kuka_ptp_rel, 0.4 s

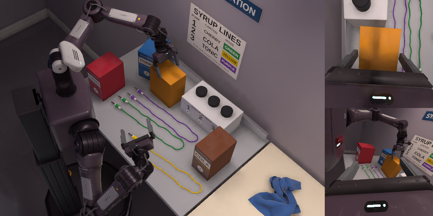R joints -17 33 63 144 -84 55 -142, 276 -190 335, 21 98 -7, 89 -16 42, 110. L joints 116 41 -109 90 -68 24 -108, 572 153 214, 15 -31 -94, -94 -33 -5, 110. Torso joints 697. Base. Camera 20 -1035 1704, 24 53 -81, 93 -38 2

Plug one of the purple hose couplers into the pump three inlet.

R: PTP_REL {A1 0.06, A2 0.16, A3 -0.34, A4 -0.16, A5 0.13, A6 -0.23, A7 0.00}
L: PTP_REL {A1 -0.96, A2 -0.51, A3 -0.30, A4 -1.48, A5 0.15, A6 1.02, A7 -0.64}
